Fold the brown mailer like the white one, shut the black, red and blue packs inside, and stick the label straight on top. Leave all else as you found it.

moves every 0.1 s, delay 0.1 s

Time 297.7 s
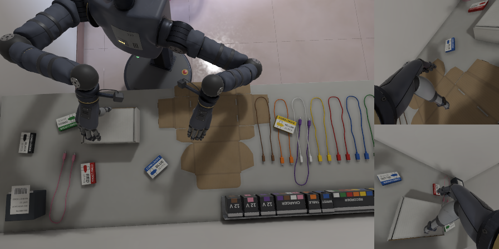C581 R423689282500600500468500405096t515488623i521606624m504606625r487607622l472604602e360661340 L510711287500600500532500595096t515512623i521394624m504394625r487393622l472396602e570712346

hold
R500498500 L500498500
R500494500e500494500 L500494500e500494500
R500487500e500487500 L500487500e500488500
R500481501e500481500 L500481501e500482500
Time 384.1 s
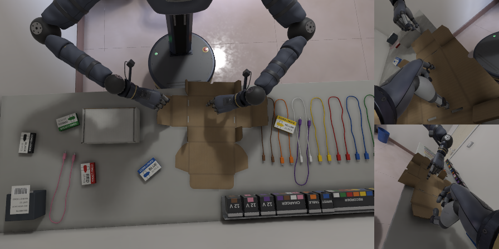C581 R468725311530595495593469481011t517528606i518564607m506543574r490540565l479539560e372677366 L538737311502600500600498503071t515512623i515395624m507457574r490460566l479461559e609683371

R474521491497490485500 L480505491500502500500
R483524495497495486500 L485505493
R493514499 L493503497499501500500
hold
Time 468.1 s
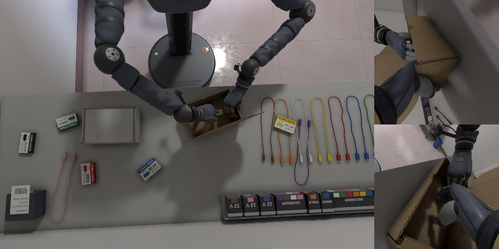C581 R523741300507599487592499539045t515518624i521577625m504578625r488578622l472581610e439657328 L558740304534569437591493541003t508465623i520446623m504446623r487446621l472443609e619692398

Ri501494500
hold
Rt501500500
Rt501500501i501495500
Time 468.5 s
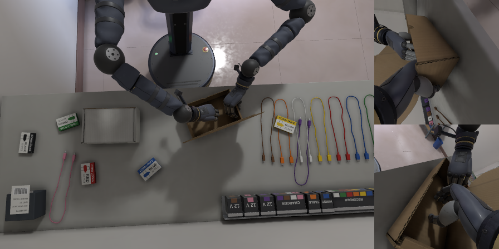C581 R523741300507599487592498539045t515518624i521577625m504578625r488578622l472581610e439657328 L558740304534569437591493541003t508465623i520446623m504446623r487446621l472443609e619692398

Rt501499501
hold
Ri501495500 Lt510469486i500512495m501504499
Rt500498500 L503521497498503499500t504486496i500505498m500502499r500501500
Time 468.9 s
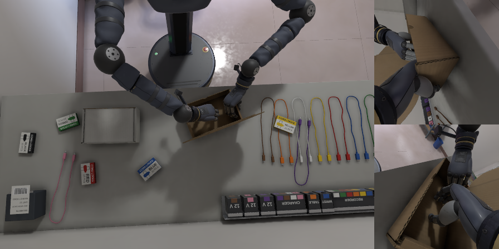C581 R523741300507599487592499539044t515518624i521577625m504578625r488578622l472581610e439657328 L558740304534569437591493541004t508465623i521446623m504445623r487446621l472443609e619692398

Rt500497500i501496500 L502514497498504499500t500501500i500499500m500499500r500499500
L502506497497505499500t500502500i499498500m500498500r500498500l500498500
Rt500497501i500496501 L502499497497505500500m500497500r500497500l500497500
Rt499496501 L503498496i500499500m500498500
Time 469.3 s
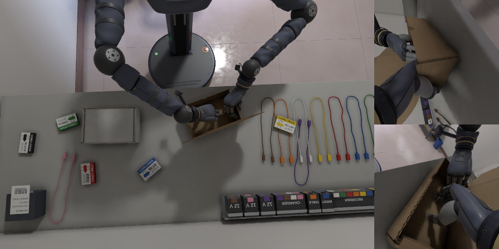C581 R523741300507599488592498540045t516518624i522577625m504578625r488578622l472581610e439656328 L557739304532570436593492537010t508469623i520444623m504444623r487444621l472441609e620690398

Ri499497500 L503499497t507499501i501497502m500498502r500502501l500503500
Li501499502m500501502r500504501l500506500
Rt499496500 L501503498i500496501r500505500
Lm500504501r500501499l500504500
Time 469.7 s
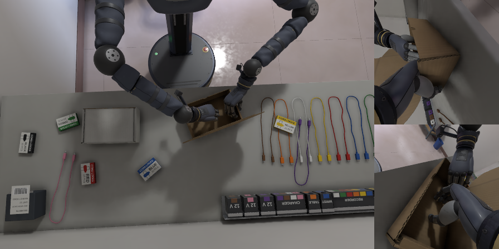C581 R523741300507599488592499540045t515517625i521577625m504578625r488578622l472581610e439656328 L558738303531568434593493536012t514469624i521441626m504443625r487446622l472446610e620690398

Ri499498500 L502505498m500504500
Rt499495500 L502506498t502487497i500507499m500502499r501503499l500499500
Lt503472489i500516495m501505496r501503499
L502509498t505461481i499522491m501508495r501504498
